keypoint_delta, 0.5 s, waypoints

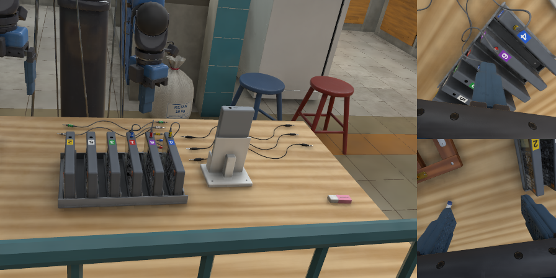R -369 428 891, 0 100 0, 100 0 10, 94. L -85 509 1040, 1 100 0, 69 -1 -73, 0. Camera 685, 7 48 87, 99 -14 0

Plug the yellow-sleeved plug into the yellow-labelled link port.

R502500500499499500499500500 L529506502522501476475501525
